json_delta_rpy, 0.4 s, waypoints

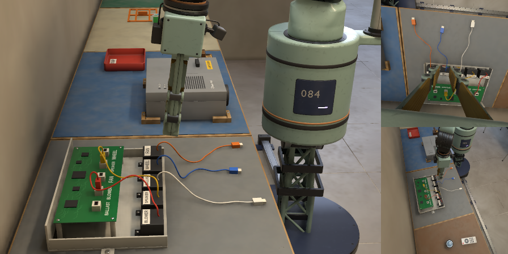R 675 -408 147, 2 -12 -99, 100 5 2, 34. Base. Camera 1744 -326 648, -90 -4 -43, -4 100 1

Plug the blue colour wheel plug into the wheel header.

{"arm": {"position": {"x": -25.3, "y": 87.8, "z": -22.0}, "rotation": {"roll": 29.6, "pitch": 1.5, "yaw": -1.1}}, "base": {"forward": -0.1, "left": 0.0, "turn_left": 0.0}}
